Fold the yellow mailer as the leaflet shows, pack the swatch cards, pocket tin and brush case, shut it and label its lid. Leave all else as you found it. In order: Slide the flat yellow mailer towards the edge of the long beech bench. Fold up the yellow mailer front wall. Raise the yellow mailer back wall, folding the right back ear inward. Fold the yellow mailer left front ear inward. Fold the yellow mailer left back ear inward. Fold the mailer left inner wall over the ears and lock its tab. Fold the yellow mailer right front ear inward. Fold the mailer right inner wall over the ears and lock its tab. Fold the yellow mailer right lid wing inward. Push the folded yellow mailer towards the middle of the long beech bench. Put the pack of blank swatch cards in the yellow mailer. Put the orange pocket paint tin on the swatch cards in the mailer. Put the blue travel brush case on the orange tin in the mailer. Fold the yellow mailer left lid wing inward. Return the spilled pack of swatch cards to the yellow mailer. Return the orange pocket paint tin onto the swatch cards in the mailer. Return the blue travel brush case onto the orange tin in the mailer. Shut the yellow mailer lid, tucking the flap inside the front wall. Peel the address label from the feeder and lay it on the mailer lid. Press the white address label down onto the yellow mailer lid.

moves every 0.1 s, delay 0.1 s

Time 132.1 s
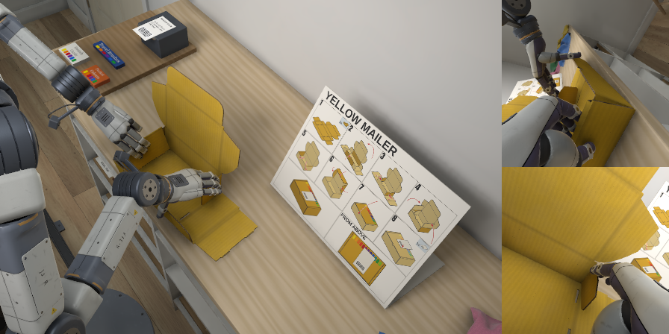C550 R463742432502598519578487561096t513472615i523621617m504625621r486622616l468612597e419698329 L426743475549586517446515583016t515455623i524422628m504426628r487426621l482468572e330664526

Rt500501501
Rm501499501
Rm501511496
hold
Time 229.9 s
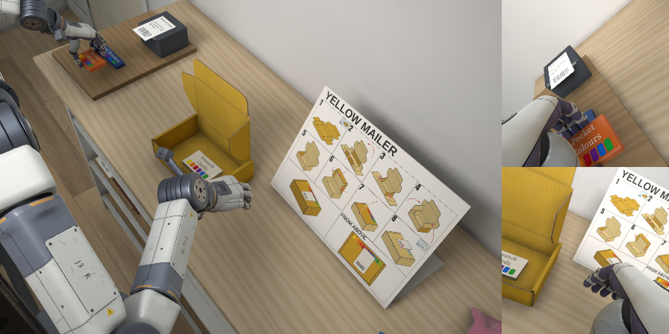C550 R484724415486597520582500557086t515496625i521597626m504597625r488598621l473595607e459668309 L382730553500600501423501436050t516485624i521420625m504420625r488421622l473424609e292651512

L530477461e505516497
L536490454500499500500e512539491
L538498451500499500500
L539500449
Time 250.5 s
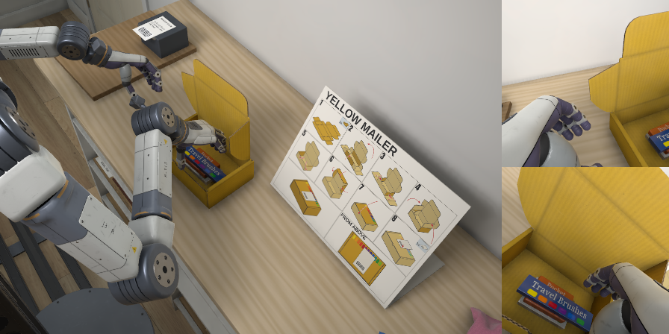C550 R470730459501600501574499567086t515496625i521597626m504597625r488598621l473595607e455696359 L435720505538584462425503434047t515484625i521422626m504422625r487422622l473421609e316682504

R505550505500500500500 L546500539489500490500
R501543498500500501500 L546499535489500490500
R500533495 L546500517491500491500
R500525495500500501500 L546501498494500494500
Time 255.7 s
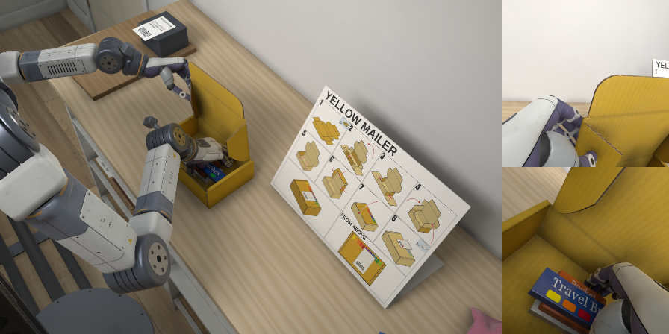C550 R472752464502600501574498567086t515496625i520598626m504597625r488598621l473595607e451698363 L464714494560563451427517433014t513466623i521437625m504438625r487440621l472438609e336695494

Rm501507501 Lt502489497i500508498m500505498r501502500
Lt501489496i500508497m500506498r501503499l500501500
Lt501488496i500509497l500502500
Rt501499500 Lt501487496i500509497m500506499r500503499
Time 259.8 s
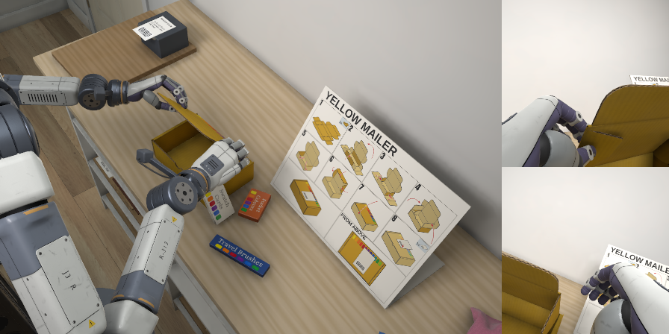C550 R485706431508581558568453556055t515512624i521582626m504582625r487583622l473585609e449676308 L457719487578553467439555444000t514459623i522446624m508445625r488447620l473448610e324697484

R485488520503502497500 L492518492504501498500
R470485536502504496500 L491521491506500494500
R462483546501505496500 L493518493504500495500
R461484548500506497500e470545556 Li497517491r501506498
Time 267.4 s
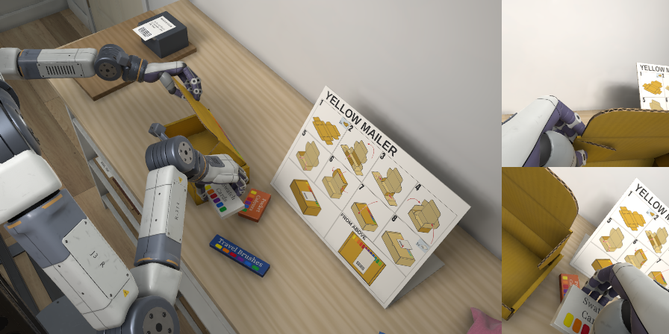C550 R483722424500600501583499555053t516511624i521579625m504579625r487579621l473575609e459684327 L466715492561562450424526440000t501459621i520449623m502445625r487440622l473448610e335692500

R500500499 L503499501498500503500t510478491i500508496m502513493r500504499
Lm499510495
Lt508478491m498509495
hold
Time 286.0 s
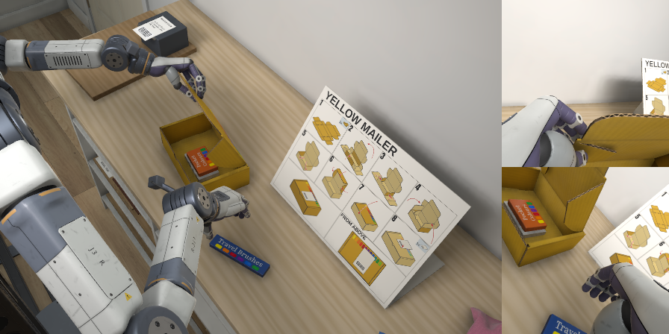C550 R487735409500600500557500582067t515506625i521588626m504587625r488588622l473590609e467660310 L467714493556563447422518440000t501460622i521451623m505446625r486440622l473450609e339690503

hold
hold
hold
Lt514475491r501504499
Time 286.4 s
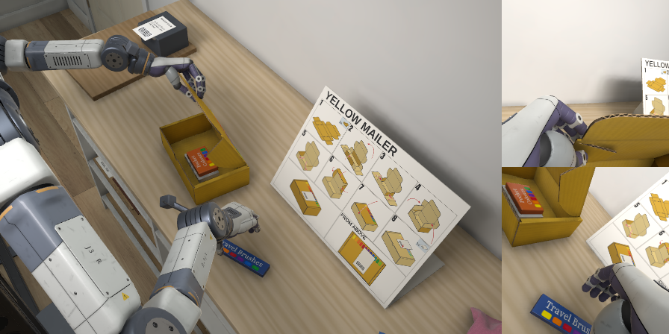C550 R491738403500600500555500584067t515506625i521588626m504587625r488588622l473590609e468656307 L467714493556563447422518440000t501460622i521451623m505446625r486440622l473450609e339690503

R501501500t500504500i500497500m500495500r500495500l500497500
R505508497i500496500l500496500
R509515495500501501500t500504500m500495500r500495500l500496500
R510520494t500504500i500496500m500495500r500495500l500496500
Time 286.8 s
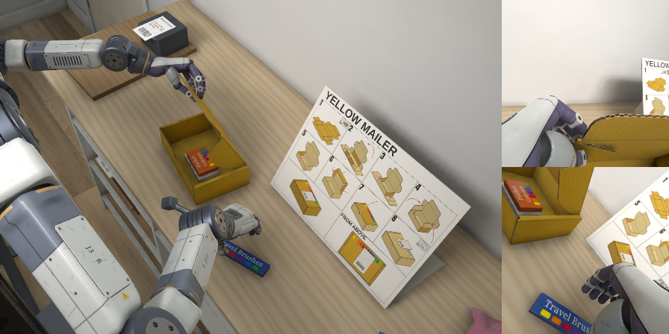C550 R492741402500600500555500584060t515509625i521585626m504583625r488584622l473586609e468657307 L467714493556563447422518440000t501461622i521451623m505446625r486440623l473450609e339690503

R509522495500501500500t500504500i500496500m500495500r500495500l500495500
R505524497t500504500i500496500m500495500r500495500l500495500
R502523499t500504500i500496500m500495500r500495500l499496500
R500516500t499504500i500495500m500495500r500495500l499495500
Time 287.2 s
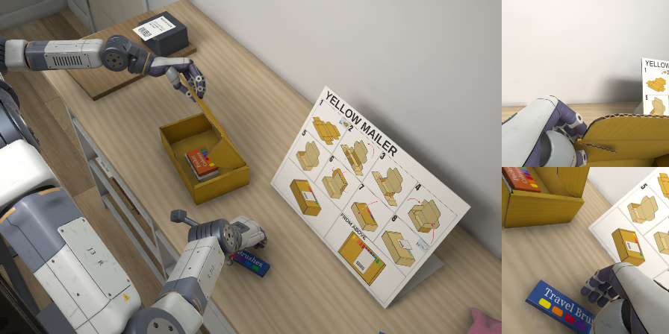C550 R495750401500600500556500583051t516513625i521580626m504577625r488578622l473580609e467661309 L467714493556563447422518440000t501461622i521451623m505446625r486440623l473450609e339690503

Rt499504500i500495500m500495500r500495500l500495500
Rt500504500i500494500m500495500r500495500l500495500
Rt500505500i500494500m500495500r500495500l500495500
Rt500505500i500494500m500495500r500495500l500495500
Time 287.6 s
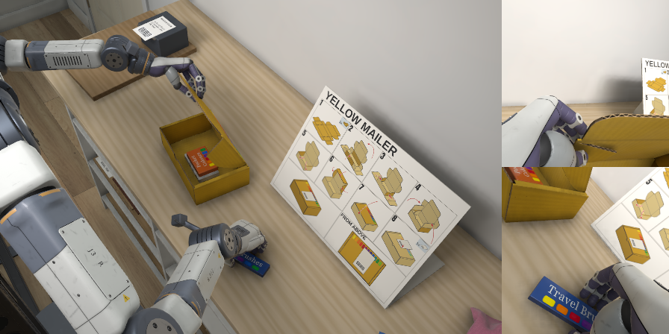C550 R495752401500600500556500583041t515518625i521575626m504571625r488572622l472575609e466663310 L467714493556563447422518440000t501461622i521451623m505446625r486440623l473450609e339690503

Rt500505500i500494500m500495500r500495500l500495500
Rt500505500i500493500m500495500r500495500l500495500
Rt500506500i500493500m500495500r500495500l500495500
Rt500501500i500493500m500500499r500495500l500495500
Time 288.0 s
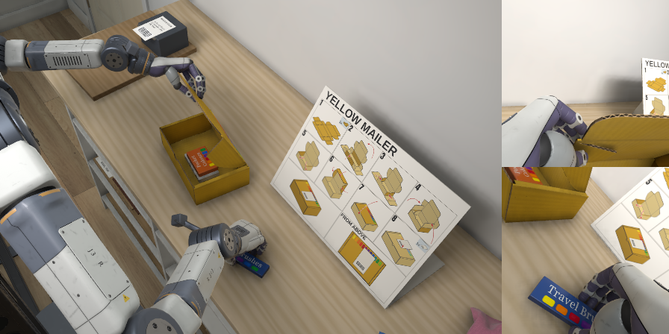C550 R495752401500600500556500583031t515522625i521569626m504566626r488566622l472568609e466663310 L467714493556563447422518440000t501461622i521451623m505446625r486440623l473450609e339690503

Ri500492499r500500499l500495500
Rt500506499i500496499m500498499r500498499l500495500
Rt500514497i500495498m500496499l500496500
Rt501520495i500492497m500494499r500499500
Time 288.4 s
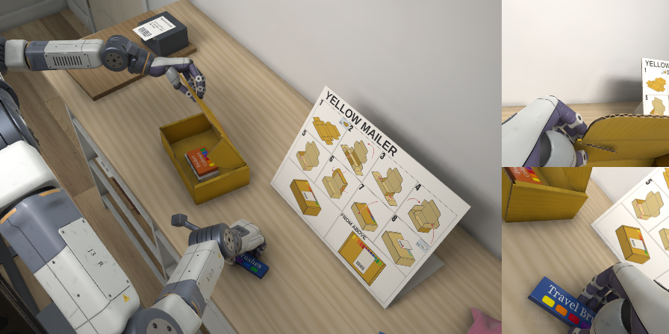C550 R495752401500600500556500583029t515521625i521565626m504566625r488565621l472562609e466663310 L467714493556563447422518440000t501461622i521451623m505446625r486440623l473450609e339690503

Rt501522494i500490497r500498500
Rt501520495i500489497m500494498
Rr500497499
Rr500496499
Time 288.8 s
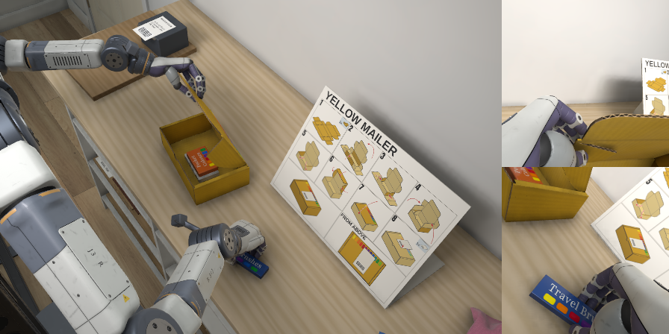C550 R495752401500600500556500583027t516524624i521566626m504565625r488565622l472561609e466663310 L467714493556563447422518440000t501461622i521451623m505446625r486440623l473450609e339690503

hold
hold
R498487501500501500500
R495472503500503500500
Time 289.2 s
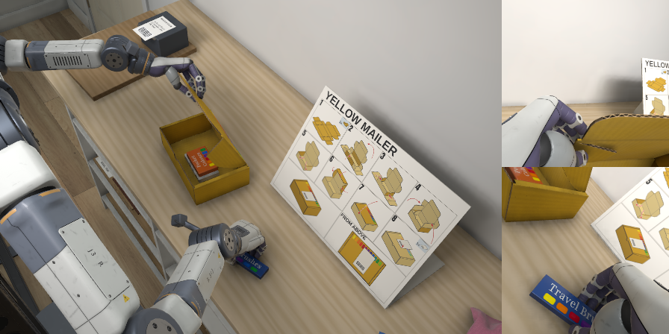C550 R495752401500600500556500583026t516524625i521565626m503565625r487564622l472561609e466663310 L467714493556563447422518440000t501461622i521451623m505446625r486440623l473450609e339690503

R485463511500508500500
R474464518501513499500
R468466523501517499500
R466467525501519498500e487530513
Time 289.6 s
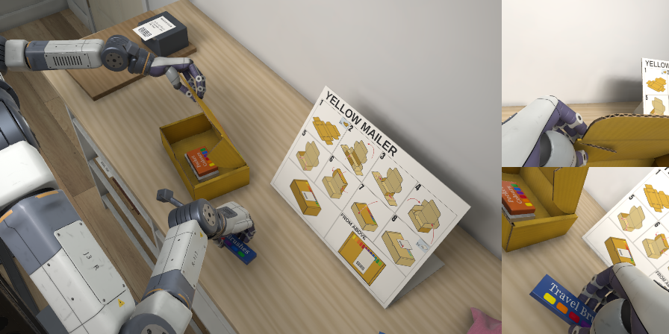C550 R487738406501600501566499575026t516524625i521565626m503565625r487564622l472561609e464662308 L467714493556563447422518440000t501461622i521451623m505446625r486440623l473450609e339690503

R467474530501518498500
R467483536502516498500 Lt515475490m500510495r501505498
R468493541501513498500
R469498544501511498500t499520495m501494498
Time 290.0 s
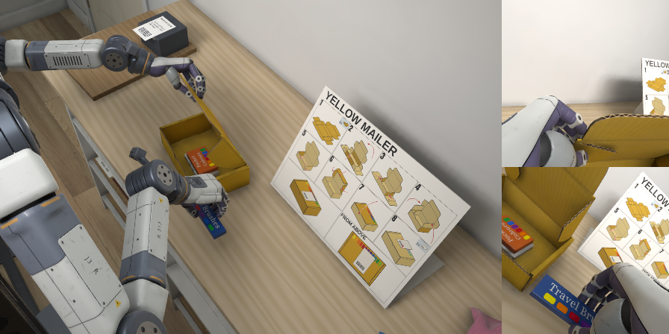C550 R474729418504600503583496556026t516524625i521565626m503565625r487564622l472561609e457678317 L467714493556563447422518440000t501460622i521451623m505446625r486440622l473450609e339690503

R471500546501509498500
R474501547500506499500e481532556
R475501548500503499500e486524555
R476501548e487518553
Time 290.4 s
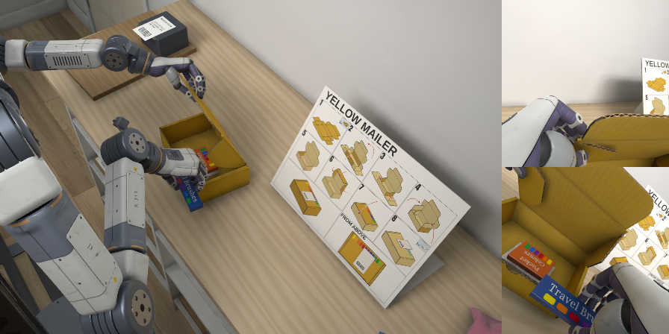C550 R462729437506600503588493546026t516524625i521565626m504565625r487564622l472561609e447696339 L467714493556563447422518440000t501460622i521451623m505446625r486440622l473450609e339690503

R476501548e486515551
R479501547501499499500e487510549
R491502542e493504542
R507503537500500500500
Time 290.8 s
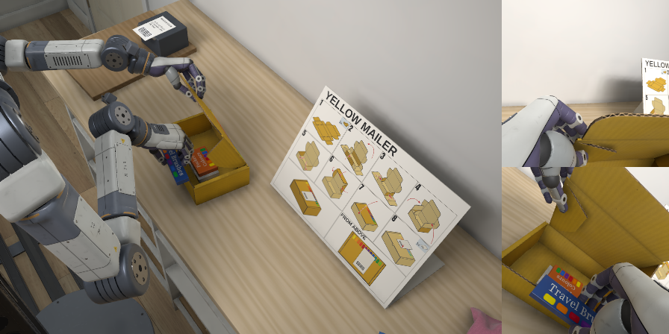C550 R453729457507600504588492546026t516524625i521565626m504565625r487564622l472560609e441702360 L467714493556563447422518440000t501460622i521451623m505446625r486440622l473450609e339690503

R523504527500500501500
R533506518500500502500
R532514509499500503500
R526523503498500504500
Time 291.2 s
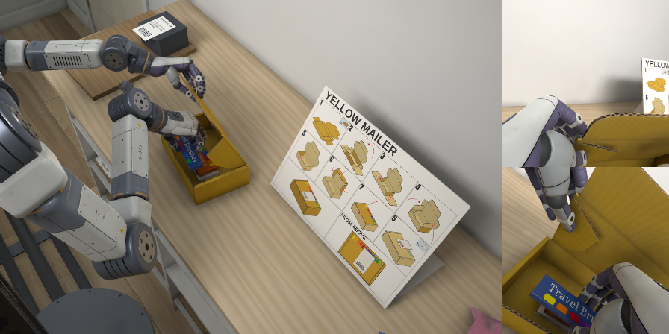C550 R463731467506600503588494546026t516524625i521565626m504565625r487564622l472560609e443701371 L467714493556563447422518440000t501460622i521451623m505446625r486441622l473450609e339690503

R517527500498500504500
R511524499499500504500e505498498
R505520499
R503516500
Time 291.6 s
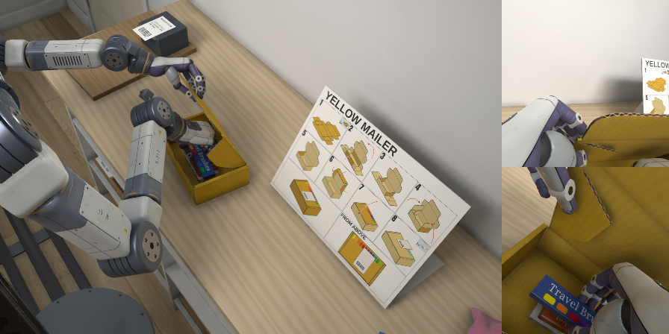C550 R469741467500600500589500547026t516524625i521565626m504565625r487564622l472560609e446700372 L467714493556563447422518440000t501460622i521451623m505446625r486440622l473450609e339690503

R501510500
R500503500500500500500
hold
Lt516471488i499508496m500511494
Rt499520495i499491498r501496499 Lt516468485i498510495m500513493r500506498
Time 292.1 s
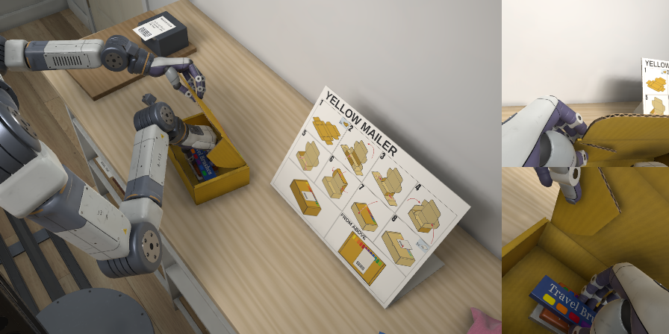C550 R469744467500600500589500546026t516523625i521565625m504564625r487564622l472560609e446700372 L467714493556563447422518440000t501460622i521451623m505446625r486440622l473450609e339690503

Rt499510498i500495499m500497499r500498499 Lt515475490i499506497m500510494r500505498
R500501499t501500500i501500500m500499500r499500500 Lm501511494
Rt500498500i500502500m500502500r500502500l500502500 Lt516471488i500509496m501513493
R500501500t500497500i500505500m500505500r500505500l500505500 Lt517467485i499511495
Rt499492500i500513500m500512500r500513500l499514500 Lt517464482i499513494r501506498
Rt499486499i500520499m500516500r500514500l500518500 Lm502515491
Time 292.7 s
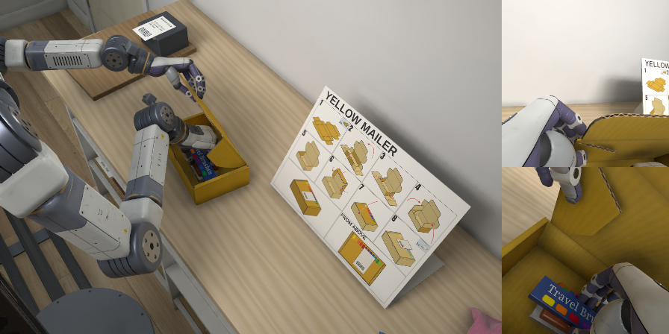C550 R469744467500600500589500547032t516520625i521567625m504568625r487567622l472564609e446700372 L467714493556563447422518440000t501460622i521451623m503446625r486441622l473450609e339690503

R500495499t500491499i499521499r500513500l500515500 Li500513493m502516491
R498485499500500498500t500496499i499516498r500508500l501509500 Lt517470487i502510495m503515492r501504499
R495477498501500496500t500501500i500501500l500506500 Lt516474490i502508496m502513493
R491474496503500495500i500495501 Lt516470488i501509496m501511494r501505498
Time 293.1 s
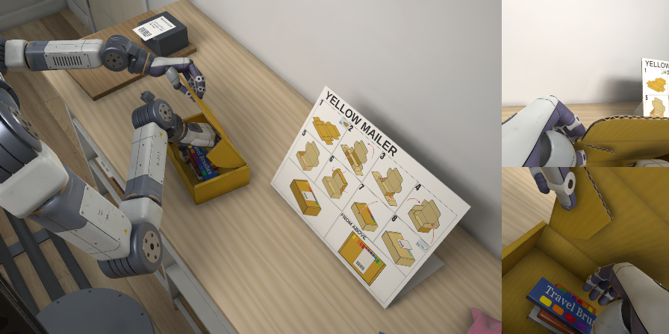C550 R469740467502600500589498547061t515510624i521590624m504582625r487582622l472582609e446700371 L467714493556563447422518440000t500461622i518452623m503447625r486441622l473450609e339690503

R484476491i500493501 Lt517466485i501510495m503515491
R476479487e495503491 Lt518462481i501512494m503516490r501505498
R468484479499500501500e492504486 Lt516469486i501509495m500511494r500504498
R463490470500500501500e487505476 Lt515472489i502508496m500510495
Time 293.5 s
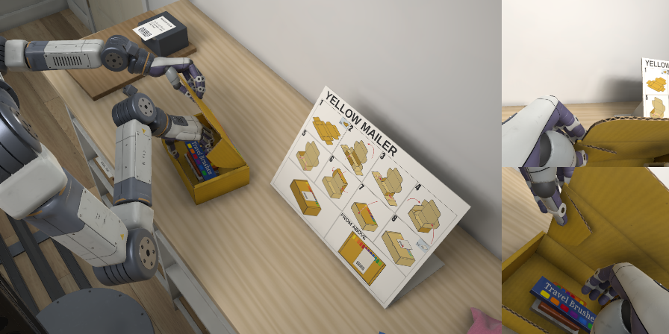C550 R461731463505600503588494546057t515511624i521583625m504582625r487583622l472585609e444701368 L467714493556563447422518440000t501461622i517452623m505447625r486441622l473450609e339690503

R474494460502500501500e490502459 Lt515473490
R498495451506499500500e502493441 Lt515474490i502507497r501503499
R519494446509499500500e512483429 Lt514474490
R528494445510499501500e516473425
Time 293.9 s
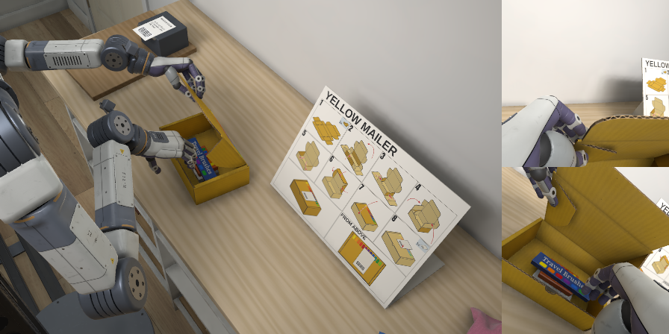C550 R455728446505600509588492547057t515511624i521583625m504582625r487583622l472585609e442701353 L467714493556563447422518440000t501461622i520451623m504447625r486441622l473450609e339690503

R534492450511499501500e519463426 Lt514470487m501512493r500504498
R540489459514499500500e521454432 Lt514474490i499505498m501511494
R535489472512499500500 Lr500504499
R519494486507499500500 Lm500510495r501503499
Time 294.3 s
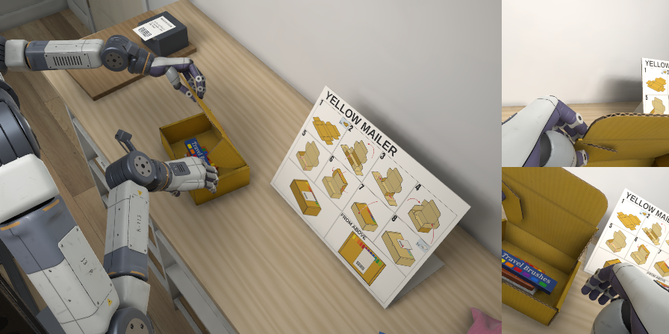C550 R469724427504597526587484546057t515511624i521583625m504582625r487583622l472585609e449687323 L467714493556563447422518440000t502461622i522451623m505447625r486441622l473450609e339690503

hold
hold
hold
R507492495504500497500 L497503498504500495500
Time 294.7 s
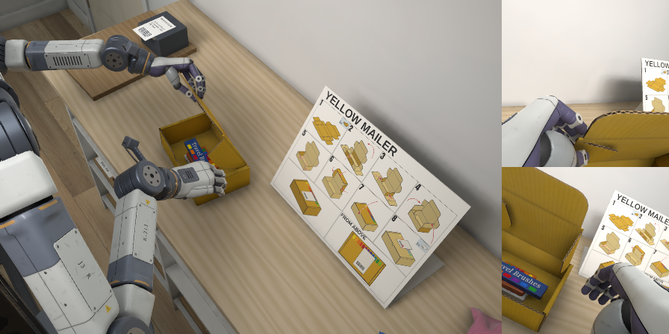C550 R472723426503596529587483546057t515511624i521583625m504582625r487583622l472585609e452681316 L467714493556563447422518440000t503461623i521451623m505446626r487441622l473450609e339690503

R515484490509500494500 L494505497508500490500
R518480487512500492500 L491507495510500488500t512473488i499508496
R517478490513500491500 L492509495510500487500t512469486i498510495m500511494r500504499
R513468500515499488500 L490511495509500488500t513466483i498512494m500513493
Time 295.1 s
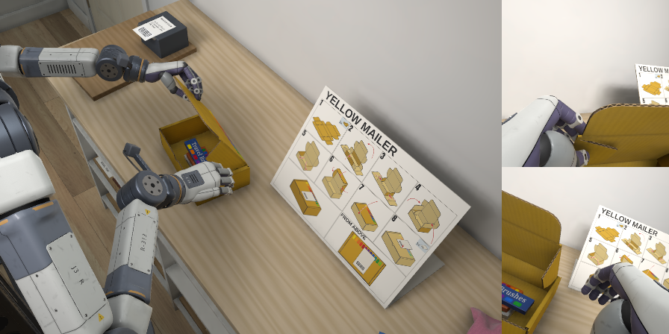C550 R478716422511591541585470543057t515511624i521583625m504582625r487583622l472585609e451676310 L465715492564560453426534443000t503460622i522450624m505446626r487441622l473450609e335691500

R506460512517498486500e488501494 L488512494509500489500t513465482i498514493
R493467528512500489500 L486514493508500490500i499515493r501505498
R481480542505503494500 L486515493508500490500i499514493
R475487551500504496500 L487515493508500490500i497510495m499512493
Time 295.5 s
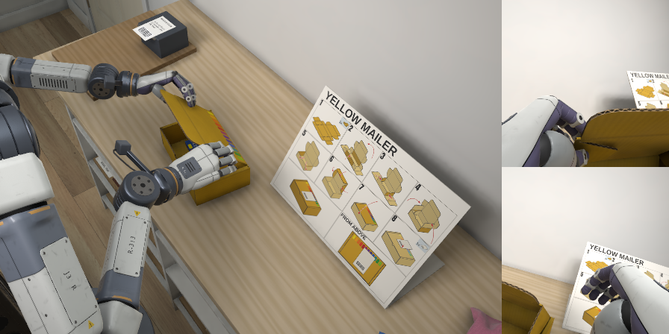C550 R479703430524579557579450536057t515511624i521583625m504582625r487583622l472585609e447676308 L461720489573555460433552448000t503460622i523451623m506446626r486441622l473450609e329693497

R474488552499504497500e482548563 L488515494507500491500i498511494
R474488551499504497500e481541566 L492511496505500495500i500514493m499513493
R474489550500504497500e479533566 Li498511495
R474493549500504497500e478526564 Li497508496m501515492
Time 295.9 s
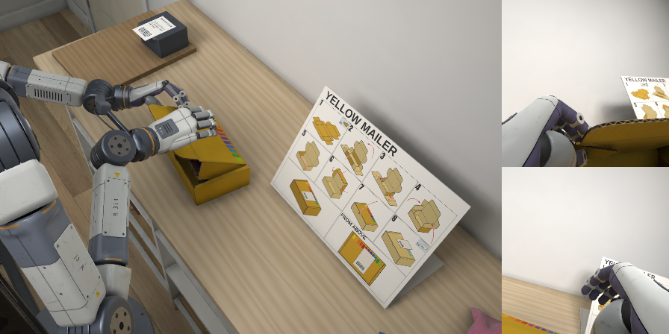C550 R468698451531578554578446532057t515511624i521583625m504582625r487583622l472585609e439697333 L457724487579550464439563452000t502460622i523452623m504445626r486440622l473450609e326693494

R474498549500503498500e478518560 Li497509495m502517490
R474506549e479511553 Lt514464482m503519489
R476512545e481506544
R484510529500500500500 Li500512494m501516491r500505498
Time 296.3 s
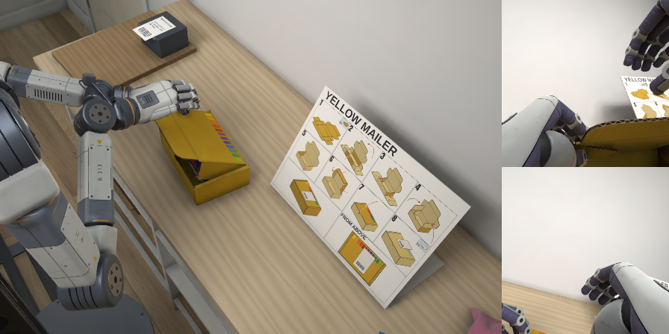C550 R457698471535577553578445529057t515511624i521583625m504582625r487583622l472585609e430705357 L457724487579550464439563453000t502460622i520451623m505446625r487440622l473450609e326693494

Li500513494m499513493
R500501500 Li499511494
Li496508496m501515491
Li498509495m502517490
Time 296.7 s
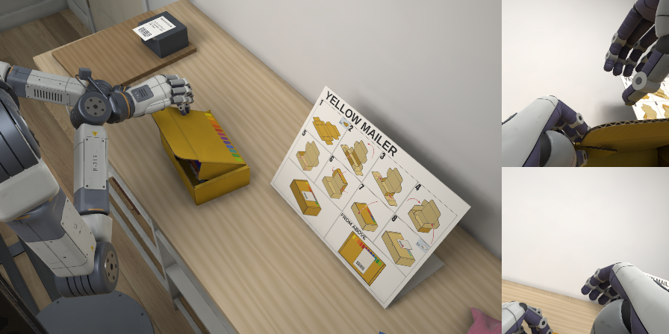C550 R455700476535577553578444529057t515511624i521583625m504582625r487583622l472585609e426706364 L457724487579550465439563453000t502460622i523452623m503445626r486440622l473450609e326693494

hold
R502500497 Li498510495m504520489r501504499
R511499478499499500500 Lt513465482m502518490
R520498456498498501500e519493454
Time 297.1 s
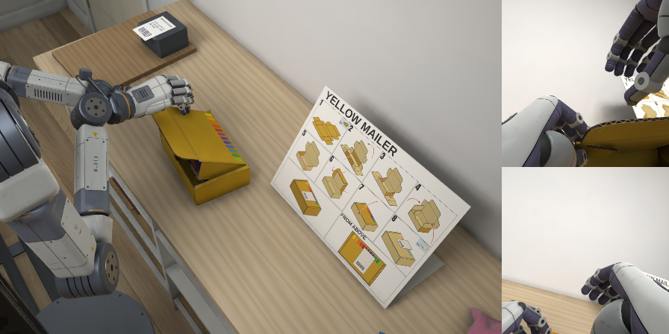C550 R455700474535577553578445529057t515511624i521583625m504582625r487583622l472585609e426706364 L457724487579550464439563453000t502460622i521451623m504445626r486440622l473450609e326693494

R526498443497497501500e526487440 Li500513494m500515492r501505498
R526499442497497501500e526481436 Lm499512494
R523504443497497501500e522475435 Lt512465482m497510495
R519510444497498501500e518468433 Li497509495m496508496r500506498
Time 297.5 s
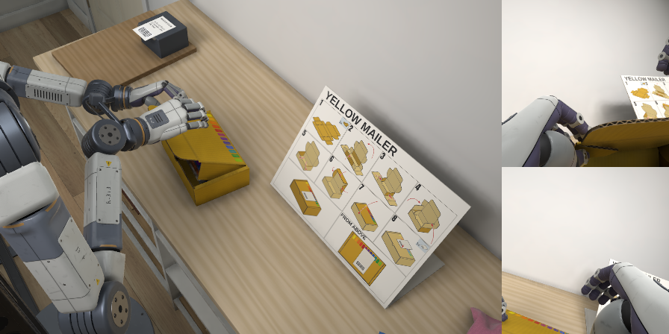C550 R465699452532580551577447534057t515511624i521583625m504582625r487583622l472585609e436701342 L457724487579550465438563453000t504460622i524452623m508446625r487440622l473450609e326693494

R516517444496498501500e514461434 Li496508496m498511494
R512523448495498500500e508458441 L500501501500500500500m500515492r500505498
R499534463495499500500e494474462 Li498511495
R484544481495500500500e480495484
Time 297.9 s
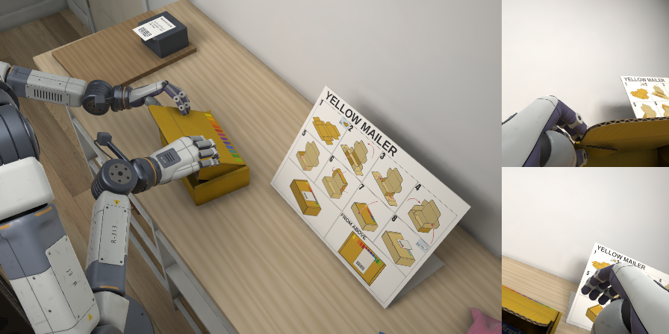C550 R471707430530583548576449540057t515511624i521583625m504582625r487583622l472585609e442686315 L457724487579550464439563453000t502460622i521451623m505445626r486440622l473450609e326693494

R472549500496501500500e469514505
R467550511496502500500e465522517
R466549517496502500500
R467548520496501501500
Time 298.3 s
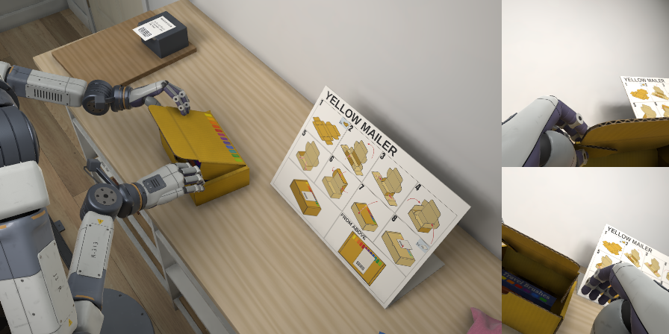C550 R460727429530585543577452541057t515511624i521583625m504582625r487583622l472585609e431688314 L457724487579550464439563452000t502460622i522451623m505445626r486440622l473450609e327693494

R472545530
R480538538499501500500
R494522530e493516532
R505507516500500500500
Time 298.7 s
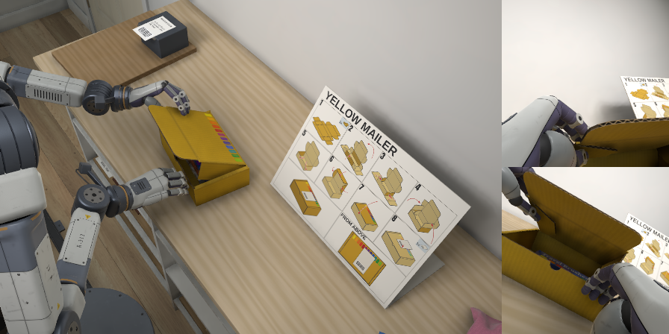C550 R450744442531586540578453541057t515511624i521583625m504582625r487583622l472585609e419698328 L457724487579550464439563452000t502460622i522451623m505445626r486440622l473450609e327693494

R511501504500498501500 L501501501500501500500
R512500500500496501500 L501501500499501500500
R512500499500494500500 L500501500499502500500
R513500499500493500500 L500501500498502499500i497512493m501516491r501504499
